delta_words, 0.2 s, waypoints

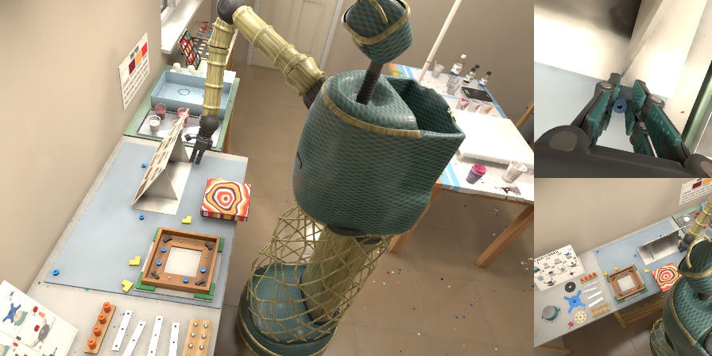R -152 1225 1378, -24 97 2, 7 0 100, 18. Base. Camera 2067, 11 68 72, 99 -16 0

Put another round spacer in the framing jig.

R right 3 up 26 near 10 tipaway 0 close 18 B500500500
